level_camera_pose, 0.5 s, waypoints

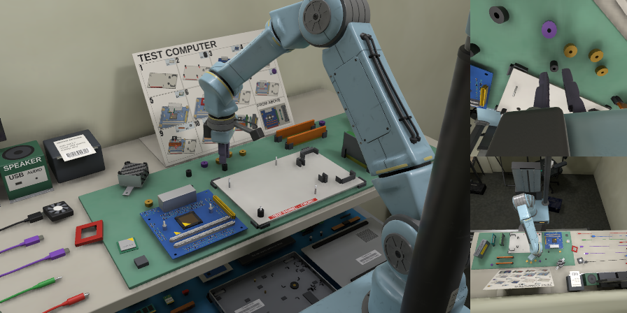R -41 576 988, 0 100 0, 23 0 97, 20. Base. Camera 625, -1 50 86, 100 2 0
R490644497500600500523500597020 B500500500

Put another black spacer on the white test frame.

R490650498
